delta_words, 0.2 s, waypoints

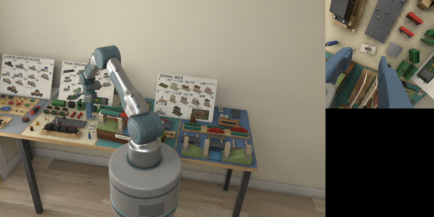R -419 996 1590, 0 100 9, -3 -9 100, 66. Base. Camera 1102, 3 52 86, 100 -5 0

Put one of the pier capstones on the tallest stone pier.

R left 3 down 44 near 3 tipaway 0 B500500500
